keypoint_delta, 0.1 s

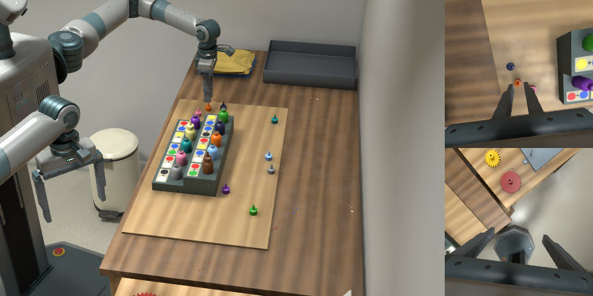R -351 962 1127, 0 100 0, -83 0 -56, 128. L -47 1141 1957, 0 100 -1, -16 -1 -99, 28. Base. Camera 1211, 0 57 82, 100 0 0

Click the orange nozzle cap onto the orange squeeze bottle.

R500500500500501500500501500 L500501502501500501501500501 B500500500
